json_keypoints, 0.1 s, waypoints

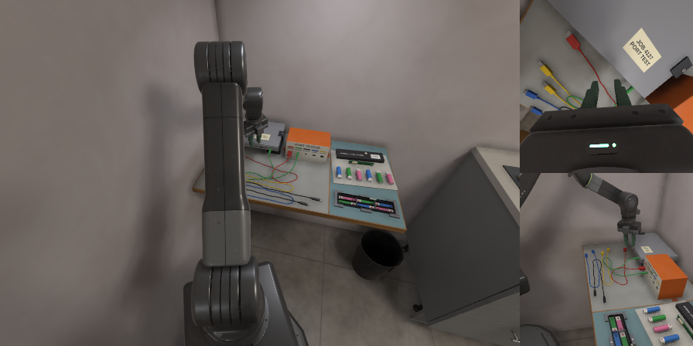R 682 -207 900, 13 -4 -99, 35 -93 9, 29. Camera -89 -22 1516, 67 -18 -72, -26 -97 0
{"arm": {"points": [666.5, -201.4, 1018.5, 673.7, -184.1, 897.5, 690.8, -229.5, 901.8]}}

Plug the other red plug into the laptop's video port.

{"arm": {"points": [701.5, -137.2, 1019.9, 700.8, -127.3, 898.2, 731.6, -160.6, 903.9]}}
